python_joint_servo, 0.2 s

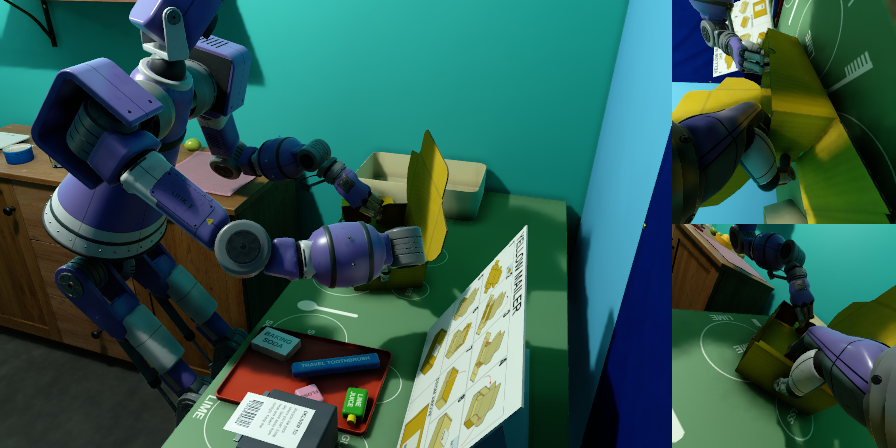R joints 77 9 -44 53 91 -82 -87, 521 36 806, -7 29 -96, -32 90 29, 5, tips 15 36 124, 23 56 124, 5 56 124, -11 44 55. L joints 11 32 2 128 25 -49 -53, 464 269 832, 62 41 -67, -55 84 0, 7, tips 18 -31 107, 18 -63 108, 6 -43 74, -10 -40 66. Torso joints 413. Base. Camera 679 -955 1461, -23 85 -47, 97 25 -2
right.servo_j([1.341, 0.159, -0.767, 0.921, 1.581, -1.435, -1.522])
right.gripper.move(0.005)
right.move_thumb(0.015, 0.036, 0.124)
right.move_index(0.023, 0.056, 0.124)
right.move_middle(0.005, 0.056, 0.124)
right.move_ring(-0.011, 0.044, 0.055)
left.servo_j([0.197, 0.559, 0.027, 2.227, 0.445, -0.860, -0.934])
left.gripper.move(0.007)
left.move_thumb(0.018, -0.031, 0.107)
left.move_index(0.018, -0.063, 0.108)
left.move_middle(0.006, -0.043, 0.074)
left.move_ring(-0.010, -0.040, 0.066)
torso.move(0.413)
base.move(0.000, 0.000, 0.000)

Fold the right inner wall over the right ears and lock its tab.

right.servo_j([1.345, 0.137, -0.793, 0.868, 1.548, -1.422, -1.523])
right.gripper.move(0.000)
right.move_thumb(0.017, 0.052, 0.118)
right.move_index(0.023, 0.052, 0.123)
right.move_middle(0.005, 0.051, 0.122)
right.move_ring(-0.010, 0.043, 0.056)
left.servo_j([0.205, 0.561, 0.024, 2.220, 0.448, -0.860, -0.934])
left.move_index(0.017, -0.062, 0.108)
left.move_ring(-0.010, -0.040, 0.065)
